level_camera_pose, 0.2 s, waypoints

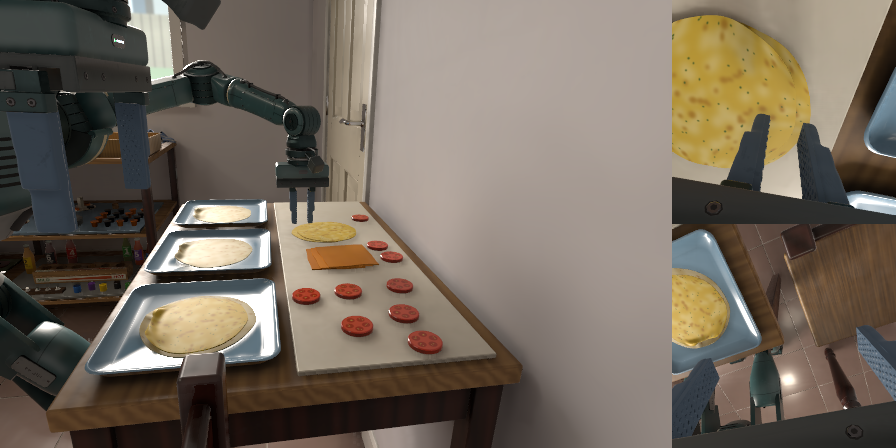R -176 77 302, -1 100 0, 5 0 -100, 110. L -66 265 855, 1 100 0, -98 1 -19, 24. Base. Camera 310, 1 31 95, 100 -3 0
R456519325499600500505500400110 L483566464501600500402501481024 B500500500

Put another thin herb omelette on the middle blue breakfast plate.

L483571464
